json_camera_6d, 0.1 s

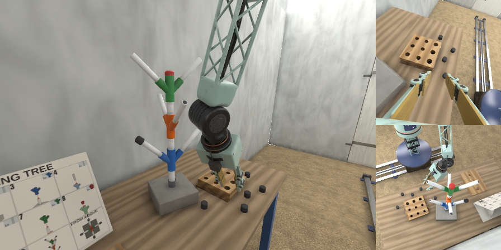R 165 223 667, 32 73 61, 84 8 -54, 52. Camera 534, 1 -96 -27
{"arm": {"position": [0.165, 0.223, 0.667], "rotation": [0.436, -0.683, 0.585, 0.840, 0.075, -0.538], "gripper": 0.052}}

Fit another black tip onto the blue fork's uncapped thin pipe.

{"arm": {"position": [0.206, 0.256, 0.683], "rotation": [0.561, -0.589, 0.582, 0.783, 0.151, -0.603], "gripper": 0.052}}
